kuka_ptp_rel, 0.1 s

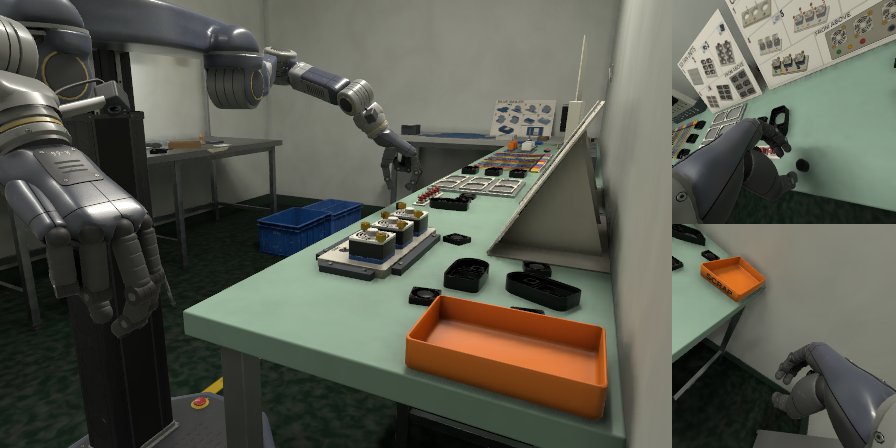R joints 92 93 -91 105 83 -53 17, 453 -406 98, 0 0 -100, 100 0 0, 17, tips 15 30 125, 24 63 125, 7 63 125, -10 40 66, -21 39 60. L joints 102 100 -103 117 61 -50 59, 382 454 63, -1 0 -100, -86 -50 1, 29, tips 15 -25 124, 23 -69 125, 7 -69 125, -10 -40 66, -22 -39 60. Torso joints 477. Base. Camera 777 -633 267, -45 85 -26, 88 47 0

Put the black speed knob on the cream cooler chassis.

R: PTP_REL {A1 0.06, A2 0.02, A3 0.03, A4 0.08, A5 0.00, A6 0.00, A7 0.02}
L: PTP_REL {A1 0.10, A2 -0.11, A3 -0.09, A4 0.07, A5 -0.19, A6 0.05, A7 0.04}
L: GRIP(28.7)
